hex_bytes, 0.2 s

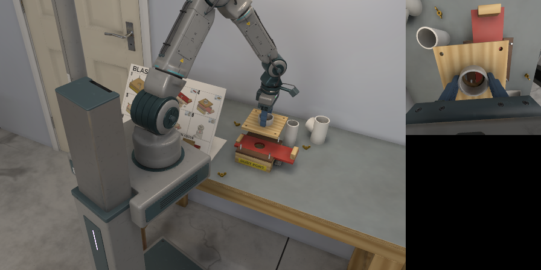R 253 791 1181, -1 100 1, -43 1 -90, 57. Base. Camera 944, 1 59 80, 100 -2 0

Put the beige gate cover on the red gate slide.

8D896B8F2801800820947800800800
